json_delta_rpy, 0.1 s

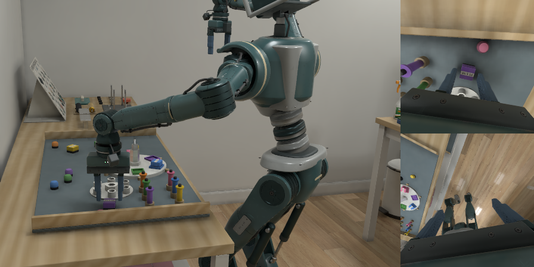R 378 -174 389, 0 0 -100, 0 -100 0, 110. L 207 608 49, 0 0 -100, 75 66 -1, 47. Base. Camera -640 1410 557, 55 -79 -27, -82 -58 4

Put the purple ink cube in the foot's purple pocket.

{"left": {"position": {"x": 0.1, "y": 0.3, "z": -4.2}}}
